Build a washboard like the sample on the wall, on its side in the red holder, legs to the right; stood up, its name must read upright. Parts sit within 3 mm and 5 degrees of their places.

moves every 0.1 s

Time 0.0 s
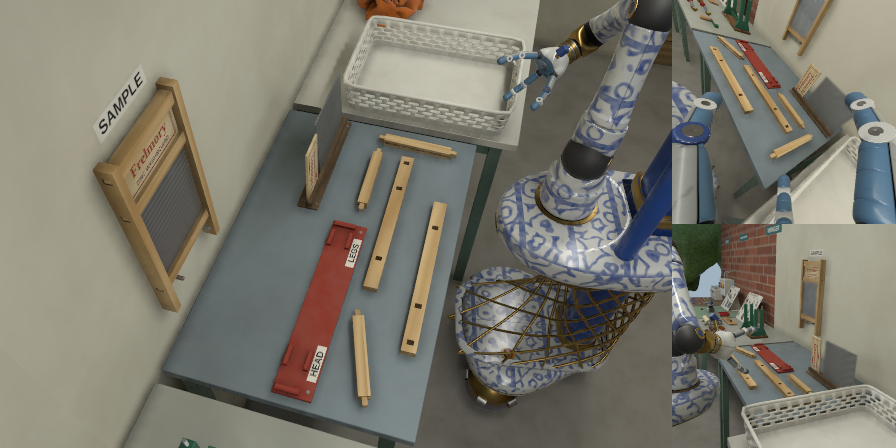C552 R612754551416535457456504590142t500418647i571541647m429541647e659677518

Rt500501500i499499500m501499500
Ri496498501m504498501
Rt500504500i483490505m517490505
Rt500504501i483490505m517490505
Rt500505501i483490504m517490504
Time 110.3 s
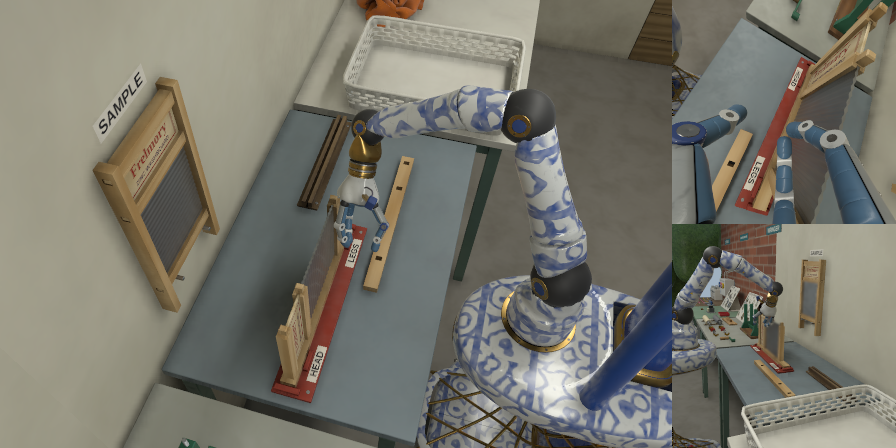C552 R505767443485581443405504531036t500445646i510506647m490506646e579680446

R519530544e503520531
R519530544499500500500
R518530543499500501500
R517530543499500501500
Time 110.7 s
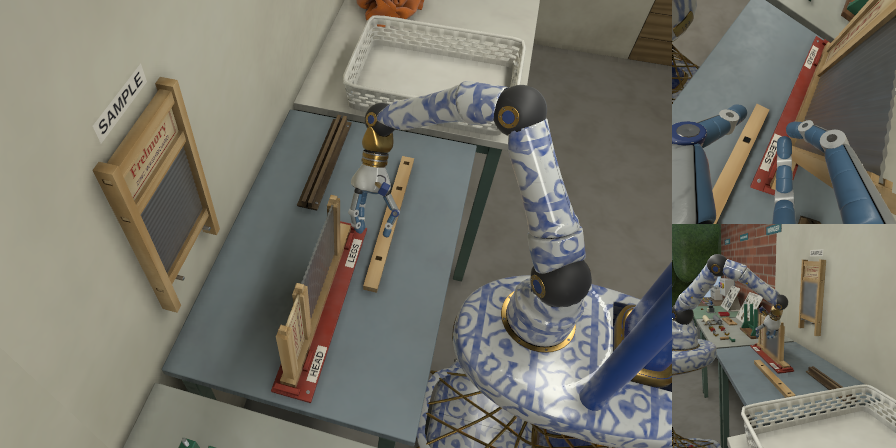C552 R513780461485579441405505530036t500445646i510506647m490506646e581689459

R517531544499500501500
R516530544499499501500
R515530544498500502500
R515530544498500502500
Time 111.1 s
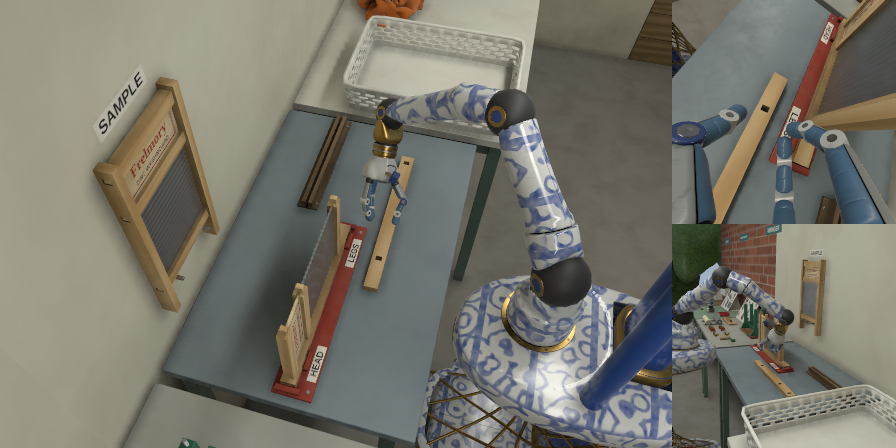C552 R520792480484577438405504530036t500445646i510506647m490506646e581702471

R515529544499500503500
R513526539499500503500
R511521533
R507515524500500502500
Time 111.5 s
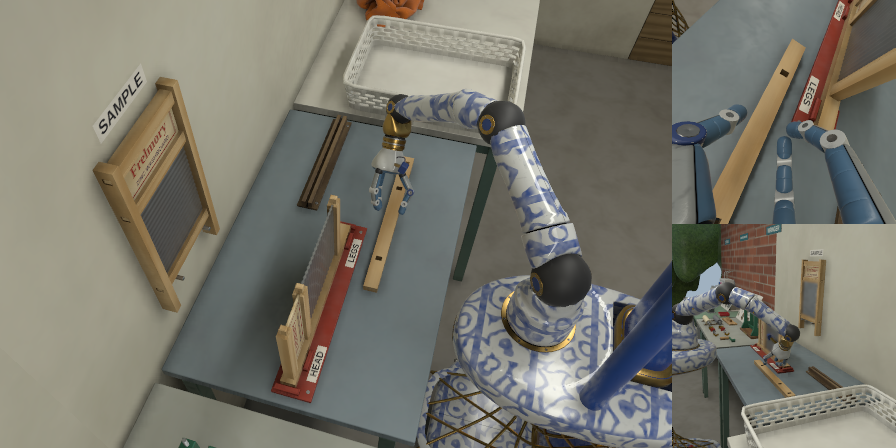C552 R526803496481575436404501529036t500445646i510506647m490506646e582718480

R504510515
R502505508
R500501503500500500500
hold
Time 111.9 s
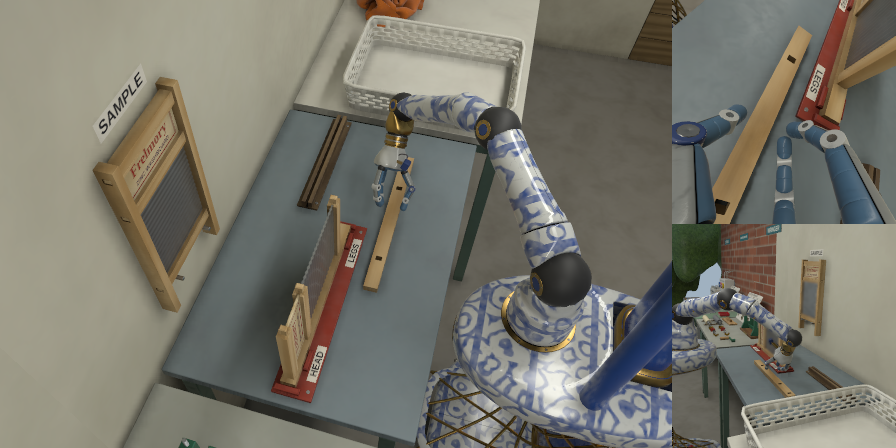C552 R527806500481574436404500529036t500445646i510506647m490506646e582723482

R500499499
hold
hold
hold
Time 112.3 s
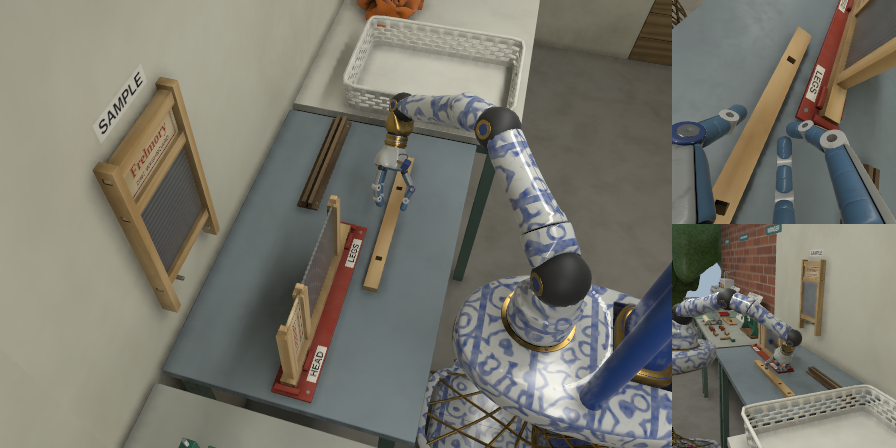C552 R527806500480574436404500529036t500445646i510506647m490506646e582722482

R500505499
R501510498500500499500
R501517498
R501521498501500499500
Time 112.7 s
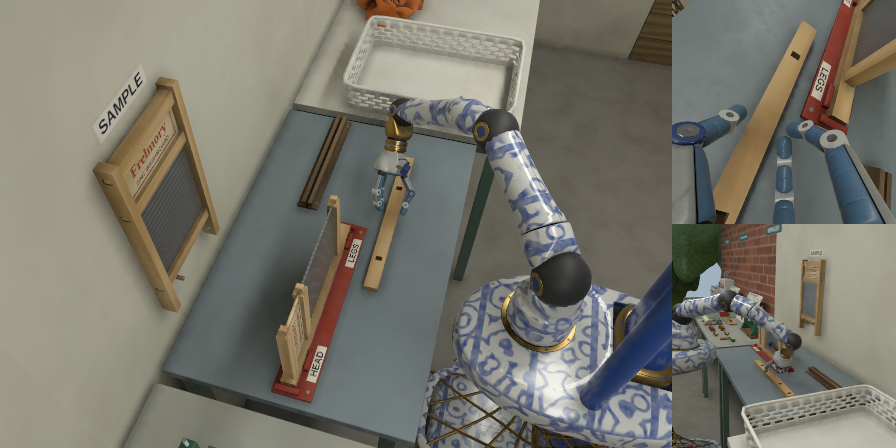C552 R528811500481574436404501529036t500445646i510506647m490506646e582724482

R501521499
R501517499
R500512500
R500507500
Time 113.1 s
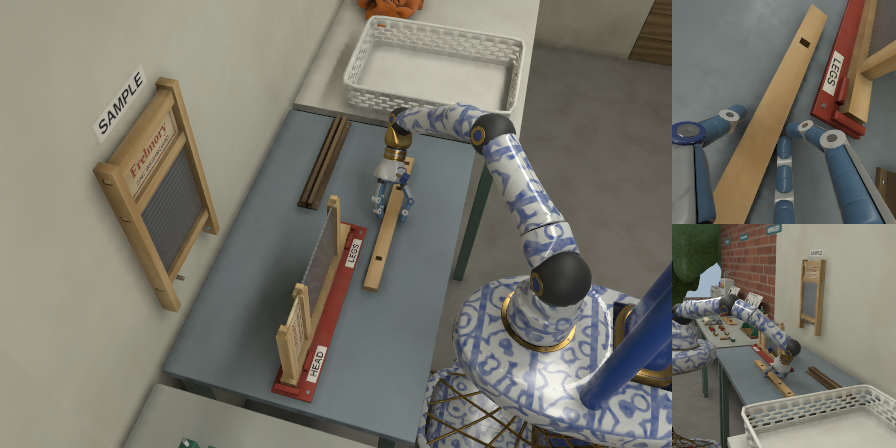C552 R528818499482575436404501529036t500445646i510506647m490506646e581728483

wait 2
R500500500
hold
Rt500511500i497498500m503498500
Rt500518501
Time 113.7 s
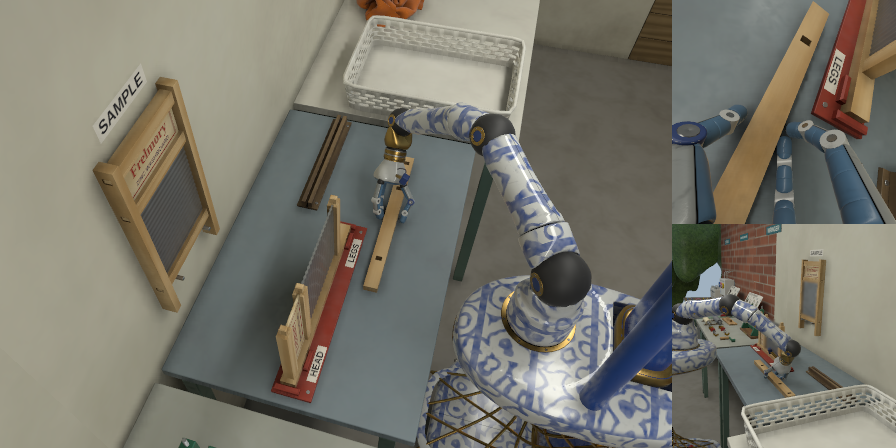C552 R528818499482575436404501529034t500448646i510506647m491506646e581729483

Rt500517501
Rt500515501m501499500
Rt500516500i498497499m502497500
Rt500518499i497495499m502494500
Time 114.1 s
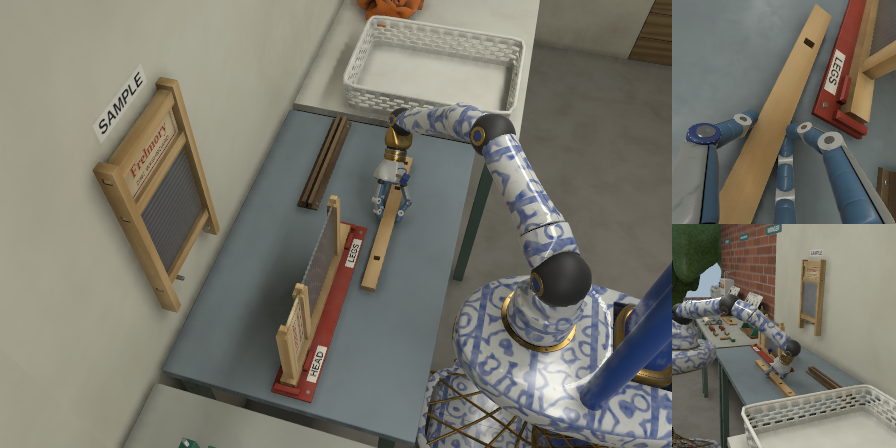C552 R528818499482575436404501529025t500459649i508507647m492507647e581729483

Ri496491497m503490498
Ri495487495m504487496
Ri494484493m504484494
R500501500500500500500i494482492m505483493
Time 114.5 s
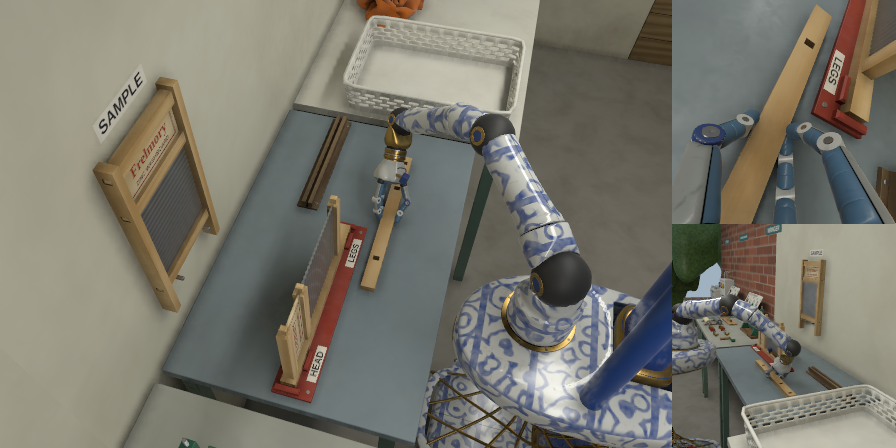C552 R528818499482575436404501529024t500460650i508507648m493507648e581729483

hold
R500501499
R500501499500500500500
hold
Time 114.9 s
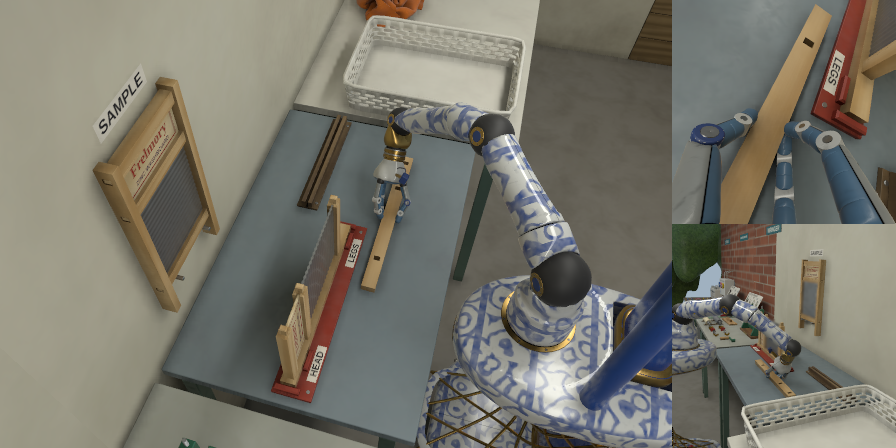C552 R528818499482575436404502529024t500458651i508504647m493504647e580729483

R500497500
R500492500
R499485500501498501500
R498479500502495501500
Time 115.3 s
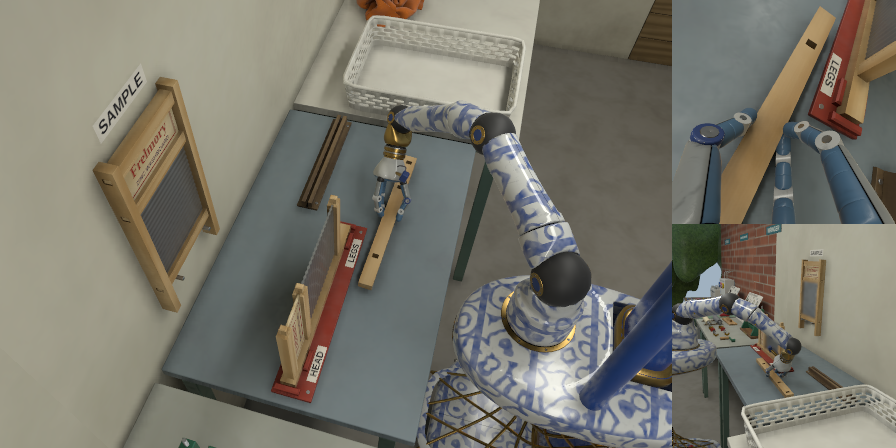C552 R528815499483575436404501528024t500457651i508503647m493503647e581727482

R496474500503492502500
R494472500504488502500
R492472499505485503500
R490473498506483503500
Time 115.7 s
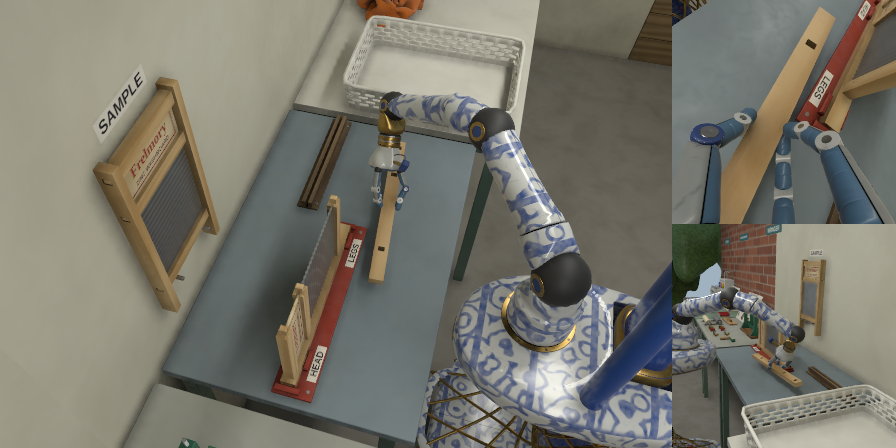C552 R526804500490579439401497512024t500457651i508503647m493503647e578721480

R491474497507481502500
R492474497507481502500
R491474496506481502500
R492474494506481501500
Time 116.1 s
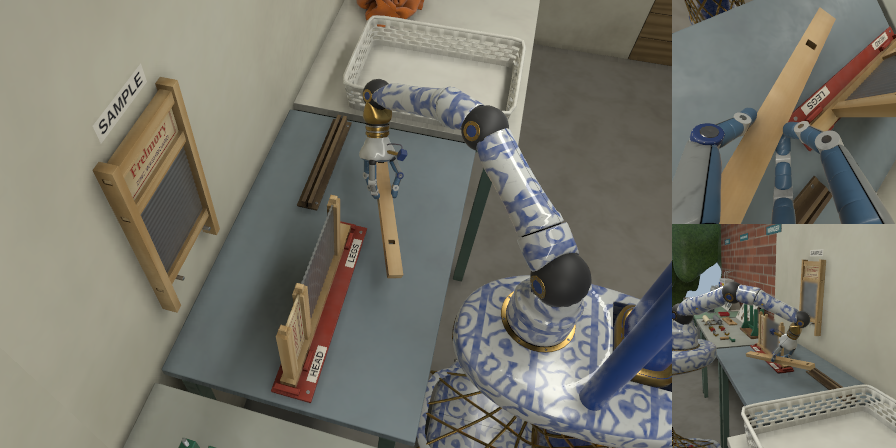C552 R522793499503584446401493484024t500457651i508503647m493503647e572716475

R492474493506481500500
R492475492506481500500
R492475492505481500500
R493475491505481500500
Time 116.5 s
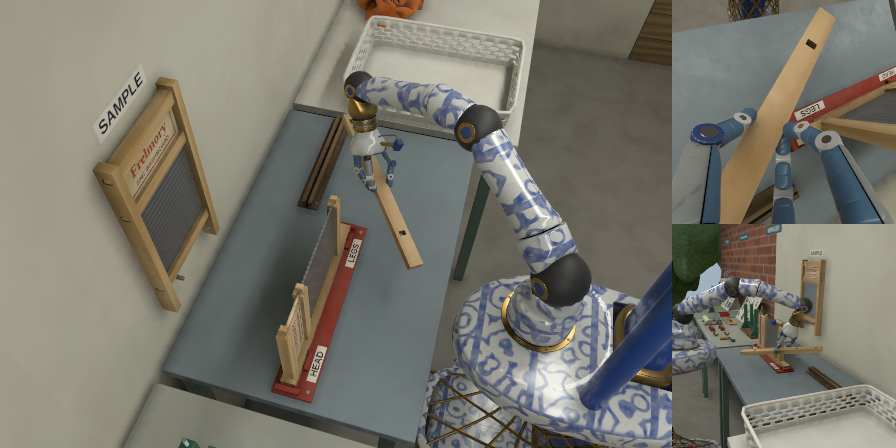C552 R519783496517588456410495457024t500457651i508503647m493503647e567710470

R493475490506481499500
R493476489506481499500
R493476488505481499500
R493477488505481498500
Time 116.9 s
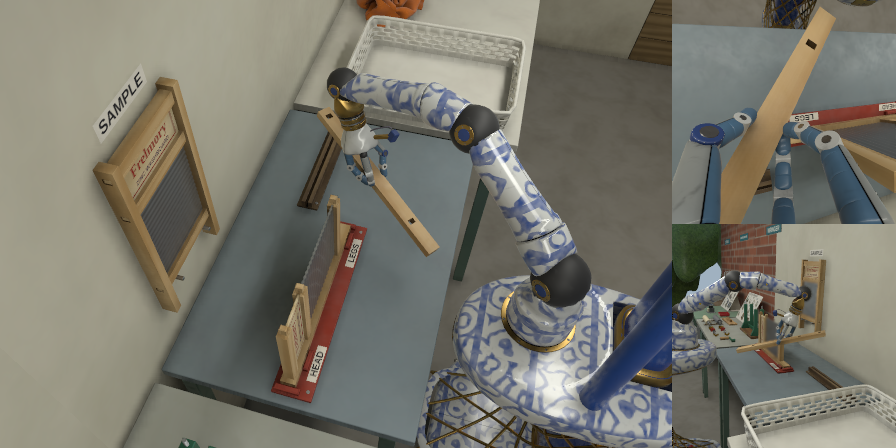C552 R517773493528591469425501434024t500457651i508503647m493503647e563704463

R493478486505481498500
R493478485505480498500
R494478485505480498500e496487486
R494480485505481497500
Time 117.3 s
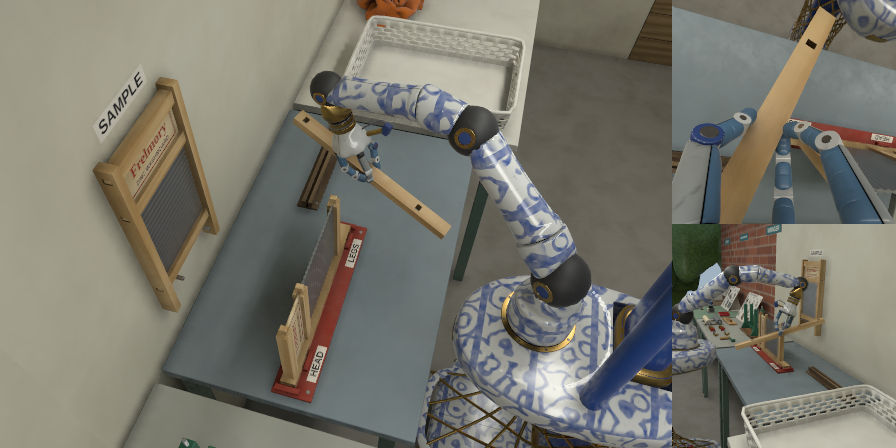C552 R514764487537592485447508415024t500457651i508503647m493503647e561698456

R493481485504481497500
R493481483504481497500
R493482482504481496500
R493483482505481496500
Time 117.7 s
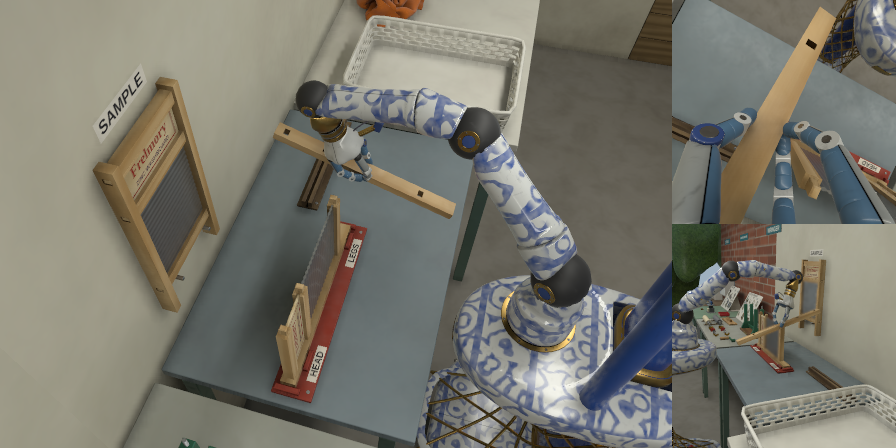C552 R511756481543590502473515405024t500457651i508503647m493503647e559694449

R493485481504481496500
R493485481504481497500
R493486481503481496500
R493488480503481495500
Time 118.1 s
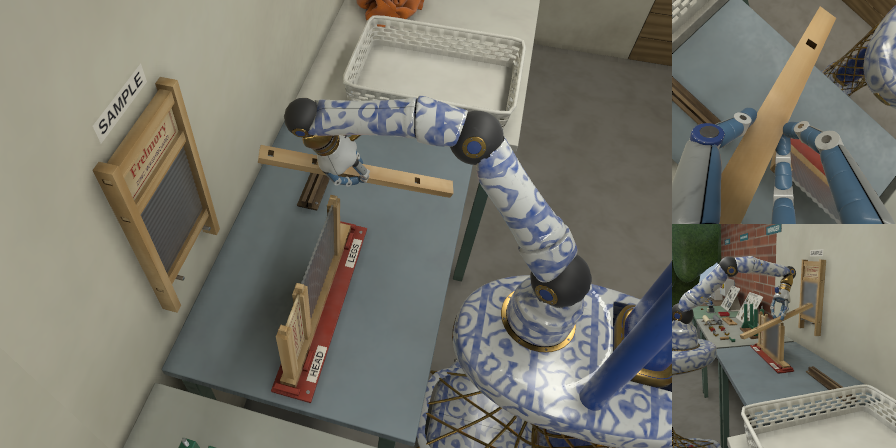C552 R508750474545587519501521402024t500457651i508503647m493503647e558689442

R492489479503481495500
R492490478503481496500
R492491478503481495500
R492492478503481495500
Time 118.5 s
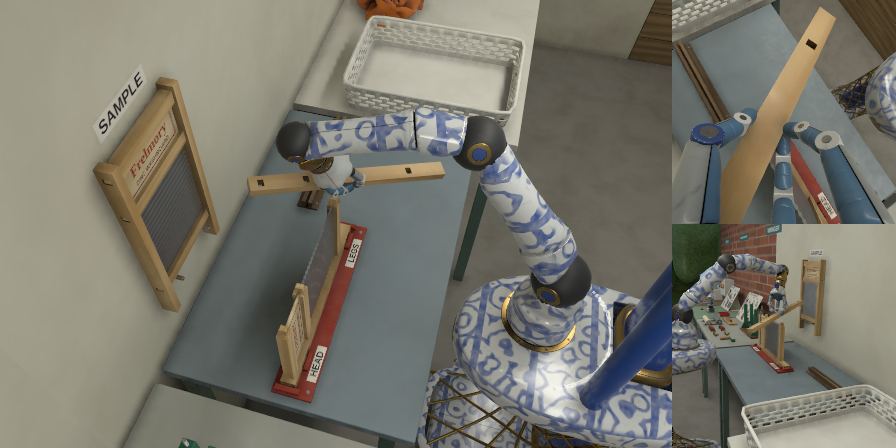C552 R504746466543583535530524407024t500457651i508503647m493503647e557686435

R491494478502481495500
R492495478501481495500
R491497477501481494500
R491499476501481494500
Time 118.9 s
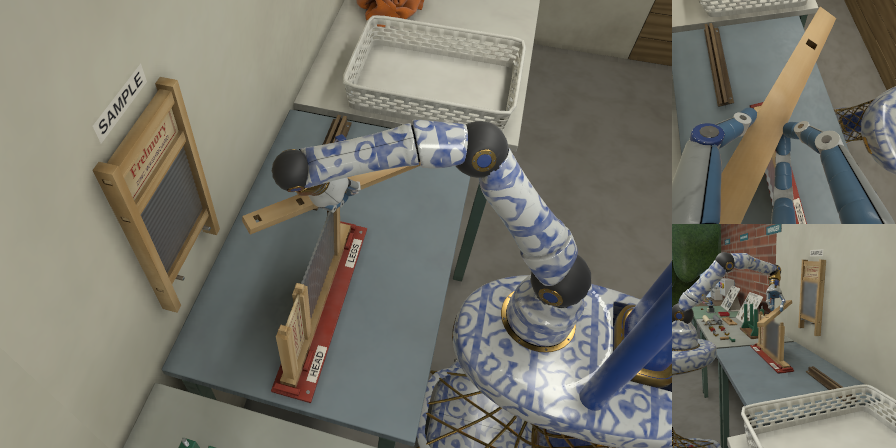C552 R500744457538579548556522420024t500457651i508503647m493503647e557684430

R490500476501481494500
R490501476500481494500
R490502475499482493500
R490504476499482493500
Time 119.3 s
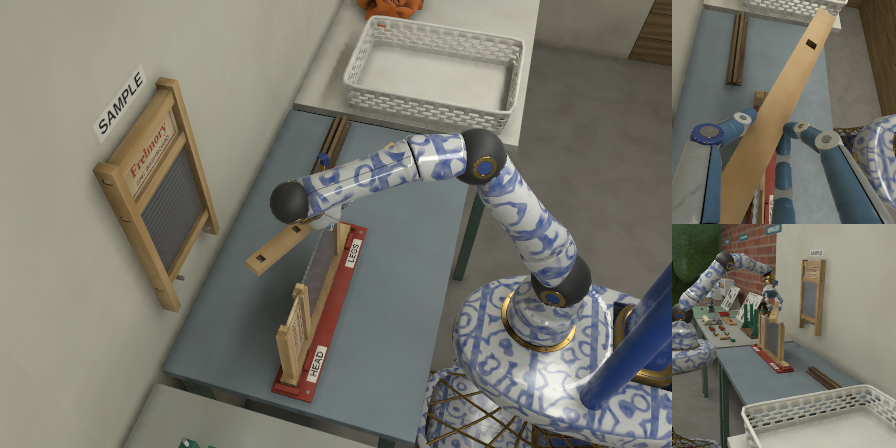C552 R495745447531576558577515438024t500457651i508503647m493503647e555684425

R489506476499482493500e493504495
R489507475498482493500e492505496
R490507478498484494500
R491506481498486495500
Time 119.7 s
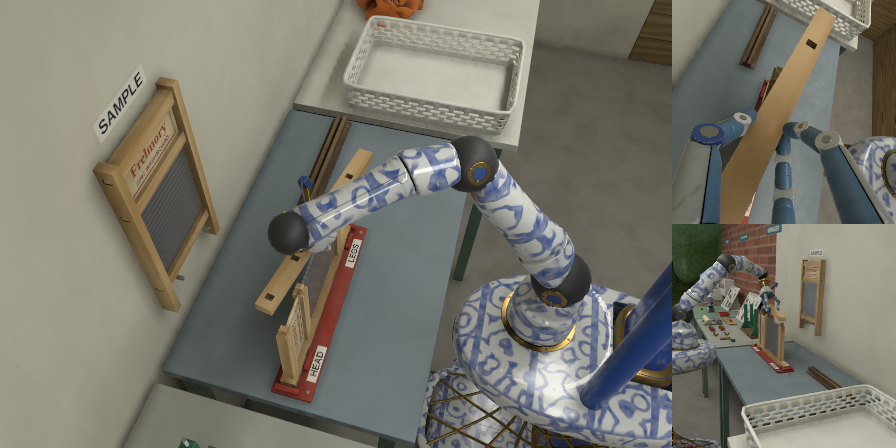C552 R490748437523574563591505460024t500457651i508503647m493503647e551686423

R493504486499490496500
R496503491499494497500
hold
R500500499500499500500
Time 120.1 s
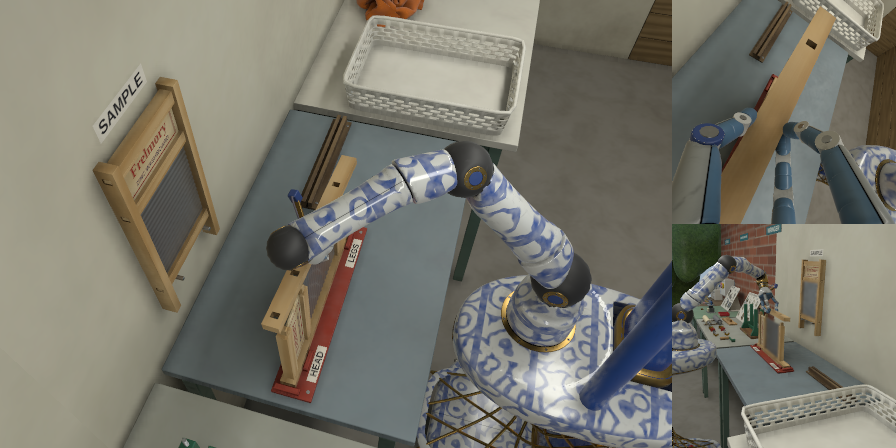C552 R488749433520574564595500470024t500457651i508503647m493503647e550687422

hold
hold
hold
R500502500500499501500
R501505500500498502500
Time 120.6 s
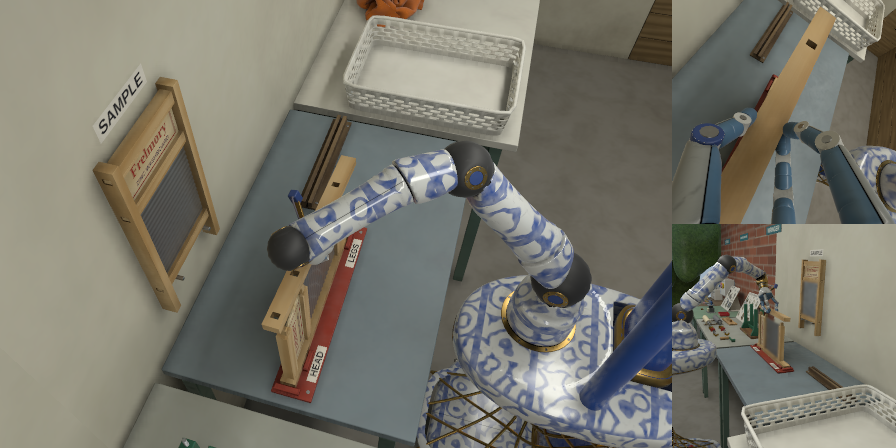C552 R488750433520574564596500470024t500457651i508503647m493503647e550687422

R501508501501497502500
R502510501501497503500
R501510500501497503500
R501506499
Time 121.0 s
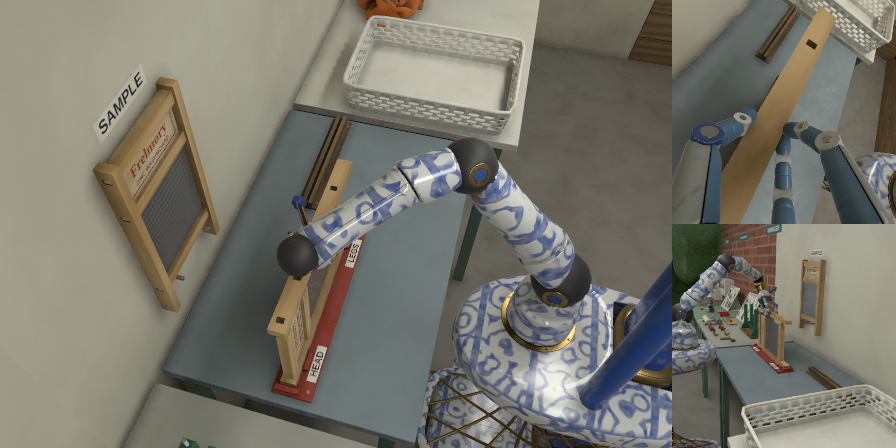C552 R488754433514574566597504475024t500457651i508503647m493503647e552686422

R501503500
R500501500
hold
hold
hold
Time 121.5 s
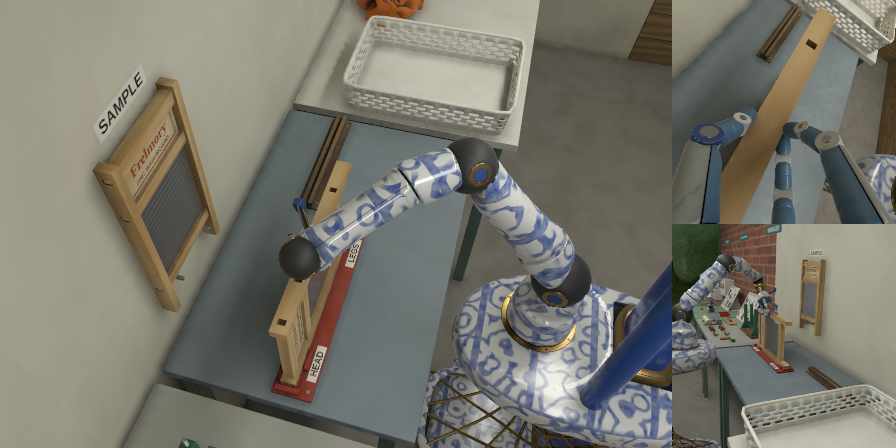C552 R488755433514574566597504475024t500457651i508503647m493503647e552686422

R501500499500500501500
R501501498
R501502499500500501500
R500503500
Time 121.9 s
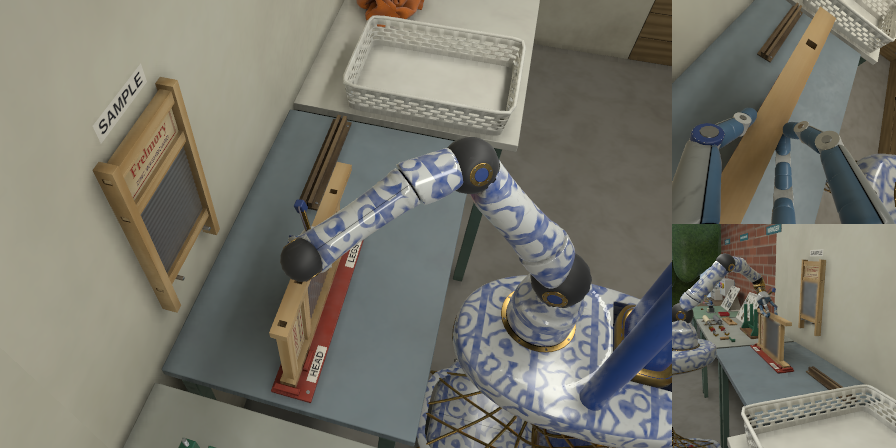C552 R488756433513574566597506475024t500457651i508503647m493503647e552685422

R500504500
R500505500
R500505500
R500504500
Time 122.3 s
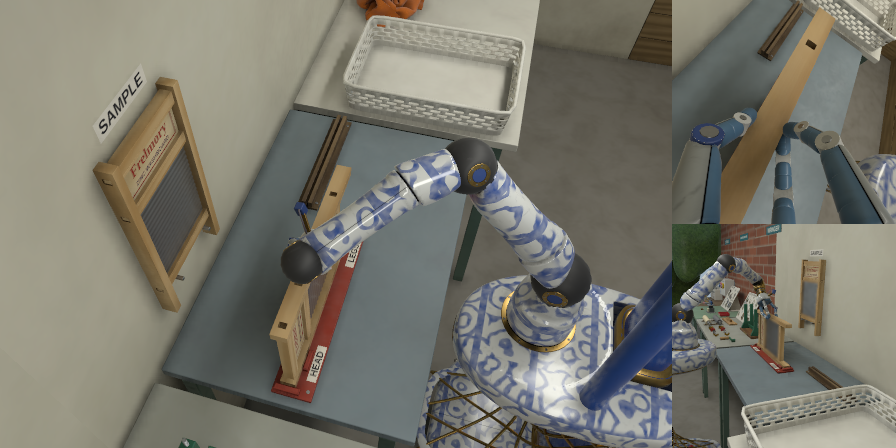C552 R488758433513574566597505475024t500457651i508503647m493503647e551686422

R500504500
R500505500
R500505500
R501504499
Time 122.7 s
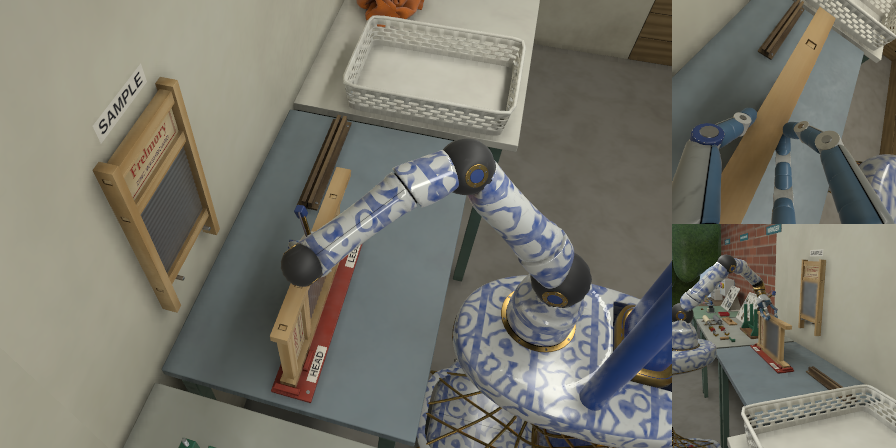C552 R488760433513574566597506475024t500456651i508503647m493503647e551687423

hold
R500499500
hold
hold
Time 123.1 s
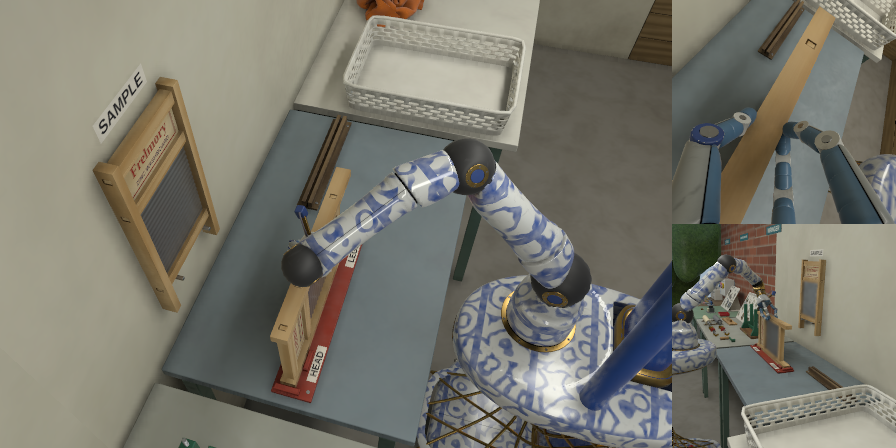C552 R488760433513574566597506475024t500456651i508502647m493503647e551687422

hold
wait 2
R500500500t500526495i509507500m490507500
Rt500525494i517512499m482512499
Rt500520493i524515498m475515498
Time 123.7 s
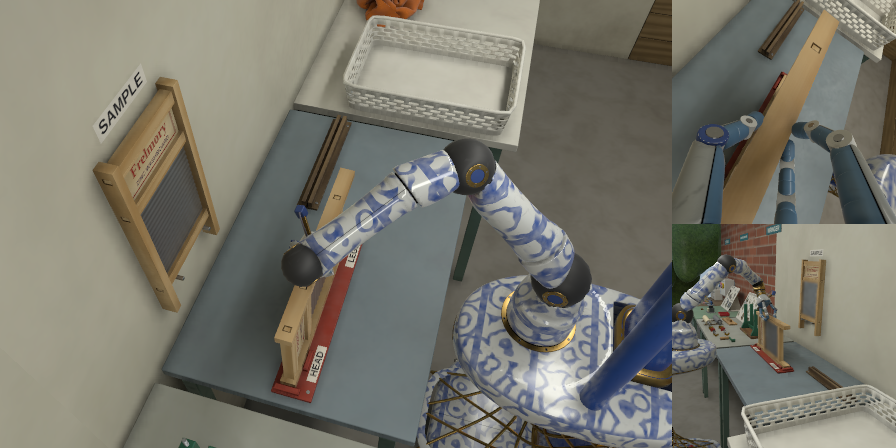C552 R488760433513574566597506475034t500468649i517514646m484515646e551687423

Rt500508493i528513496m472513496
Rt500495495i520509499m472511495
Rt500484498i513507501m473510495
Rt500477502i510505502m486506501
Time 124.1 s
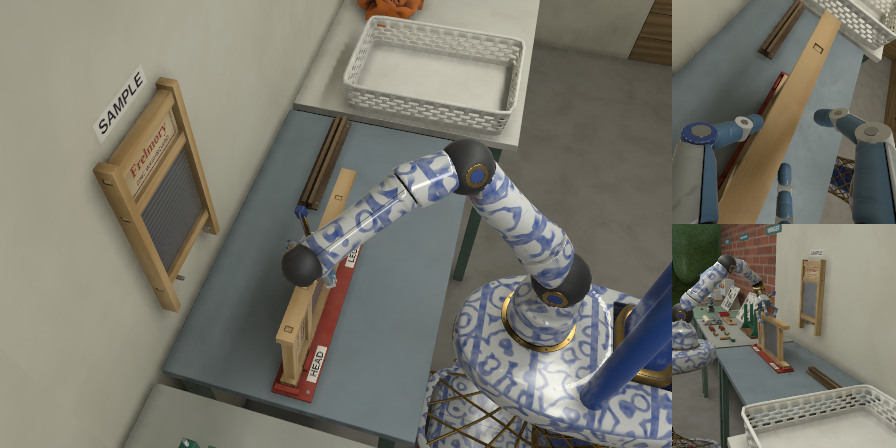C552 R488760433513574566597506475079t500462644i541524645m451528642e551687423

Rt500475503i511506502m493503504
Rt500481502i510505501
Rt500490501
hold
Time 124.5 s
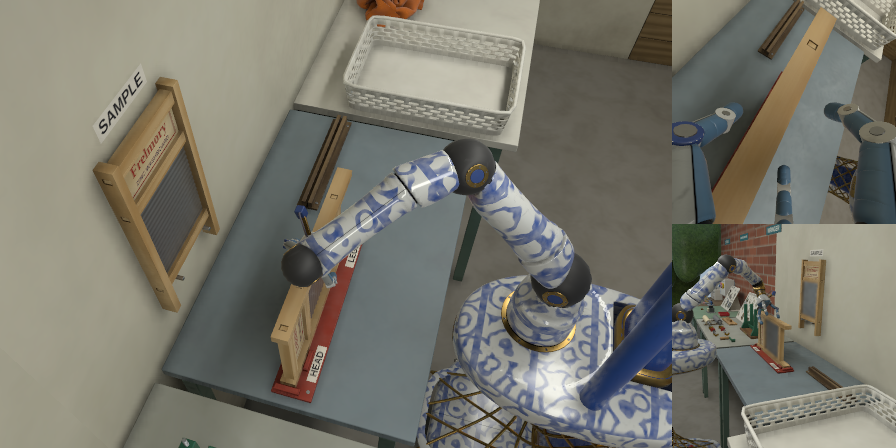C552 R488760433513574566597506475104t500440646i551529647m447530646e551687423

Ri501501500m501500501
hold
hold
hold
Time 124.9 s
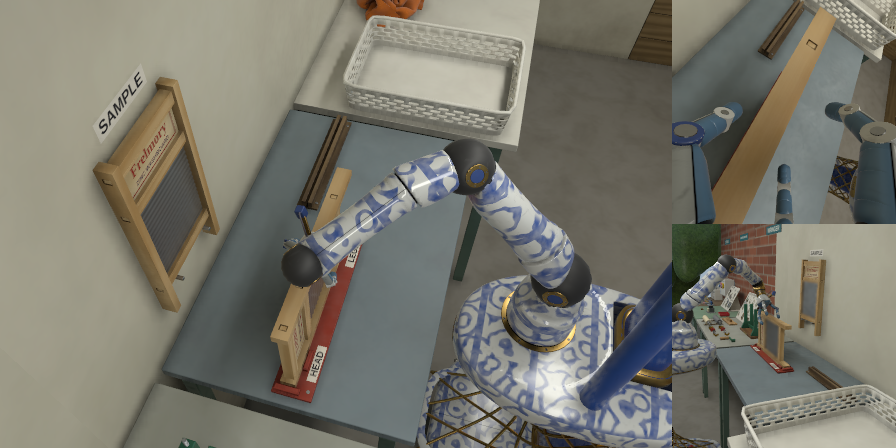C552 R488760433513574566597506475104t500440647i551530647m448530647e551687423

hold
hold
R500497500
R500494500
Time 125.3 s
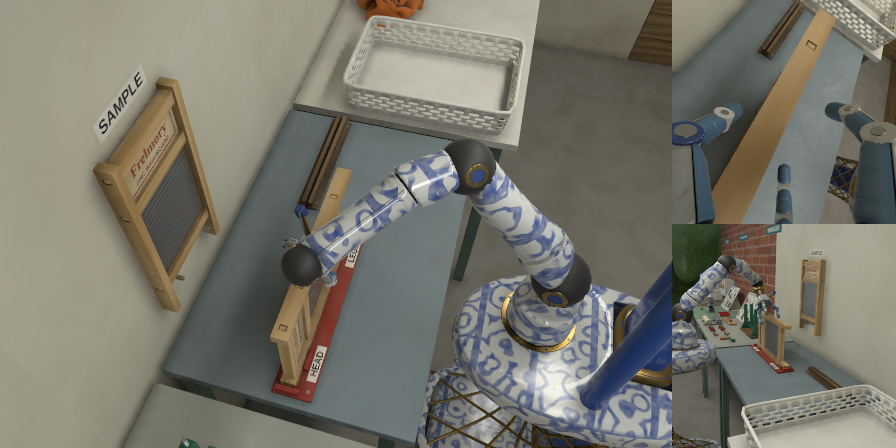C552 R488759433513574566597506475104t500440647i551530647m448530647e551687422

R501488500
R501482500
R503475499
R507471497
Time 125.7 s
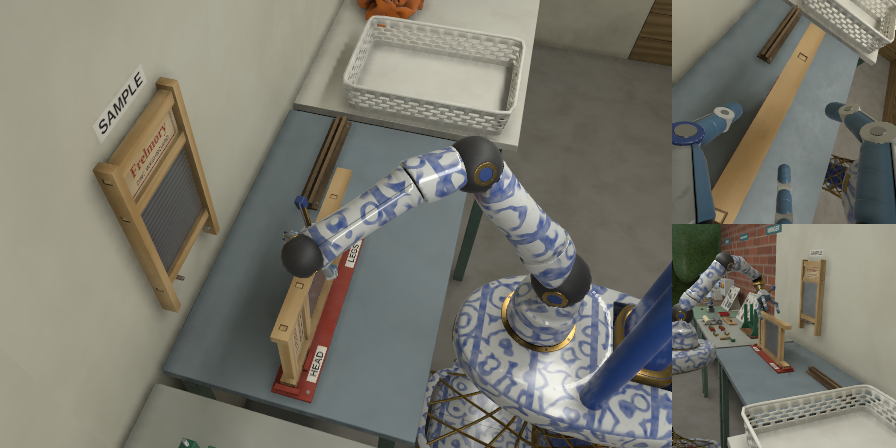C552 R489751432512574566597506475104t500440647i551530647m448530647e553684421

R517471495501500500500
R526473492
R536475489
R543478487
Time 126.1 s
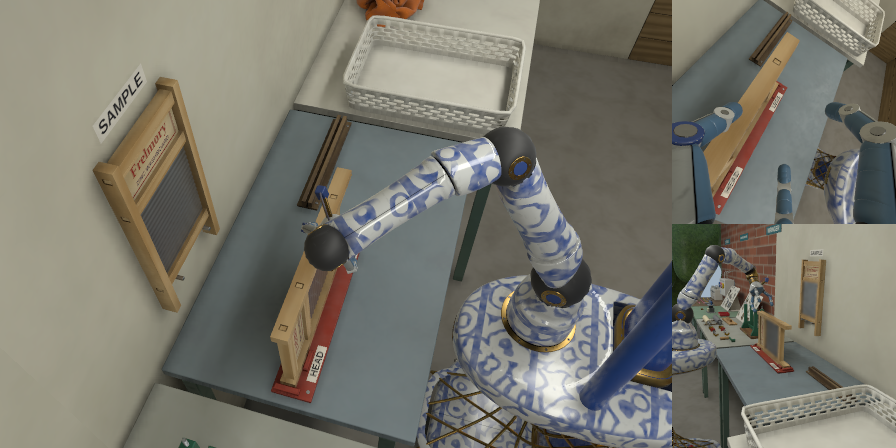C552 R501740429512574567597506476104t500440647i551530647m448530647e564676418

R548480486
R548481486
R544483487
R538485489
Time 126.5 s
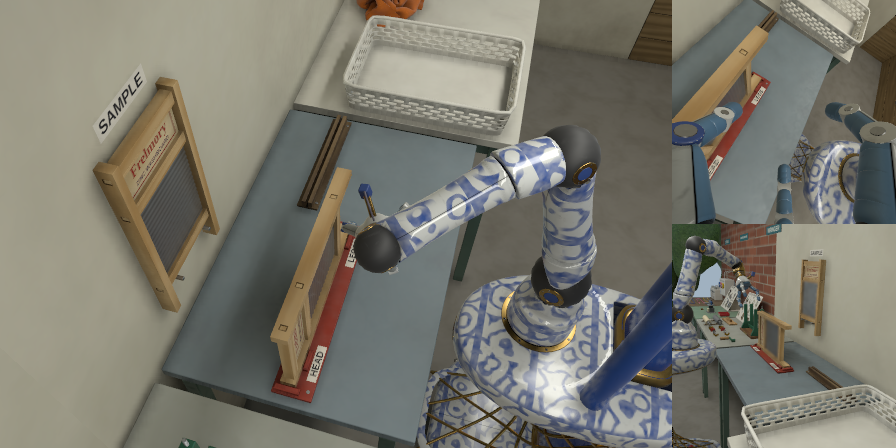C552 R520733423512574567597507476104t500440647i551530647m448530647e584667409

R527489493499500499500
R518493495
R509497498
hold
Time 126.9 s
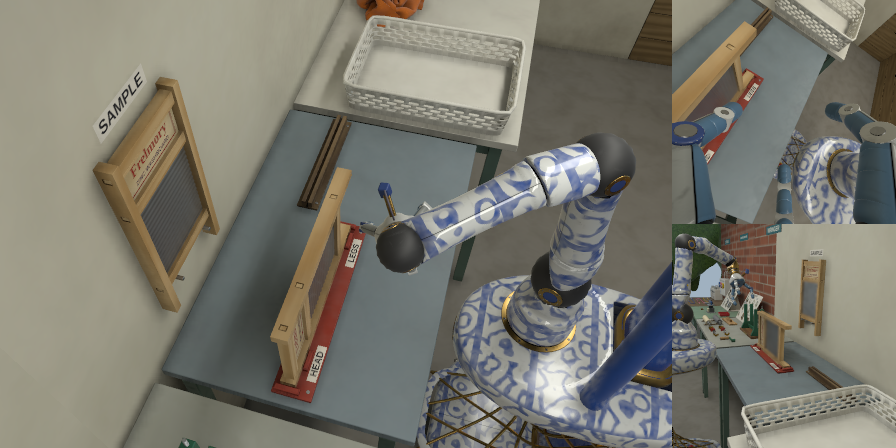C552 R527730421512574566597506476104t500440647i551530647m448530647e595665403

hold
hold
hold
hold
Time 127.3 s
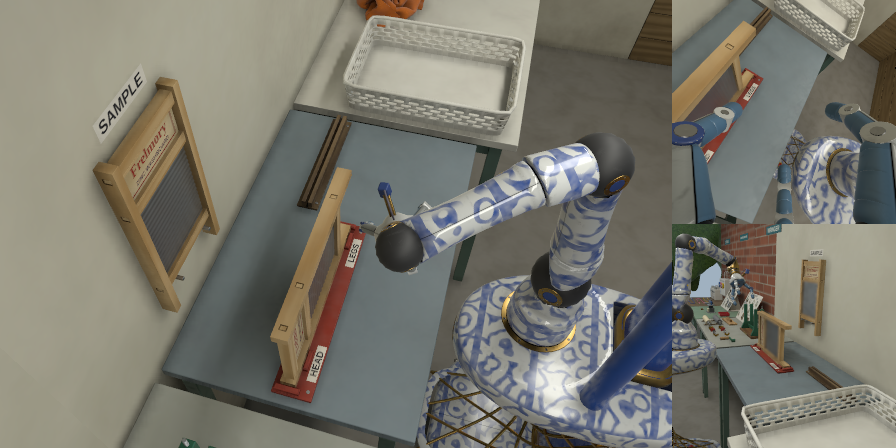C552 R527730421512574566597506476104t500440647i551530647m448530647e594665403

hold
hold
hold
hold
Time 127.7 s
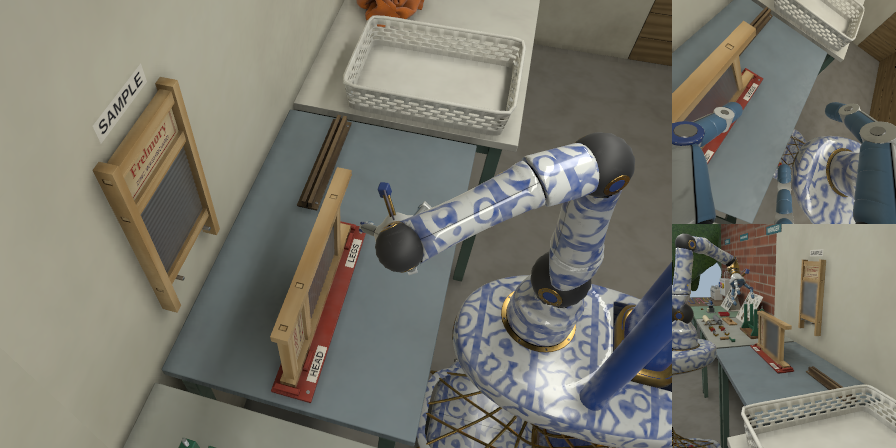C552 R527730421512574566597506476104t500440647i551530647m448530647e594665403

hold
hold
hold
hold
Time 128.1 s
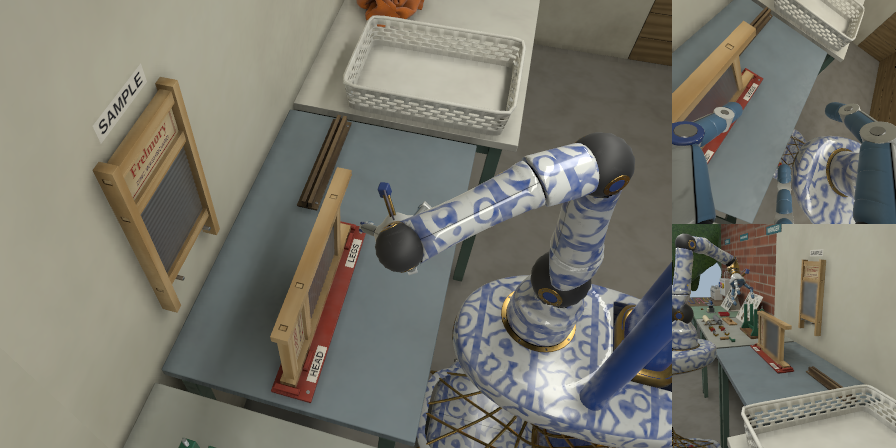C552 R527730421512574566597506476104t500440647i551530647m448530647e594665403

done
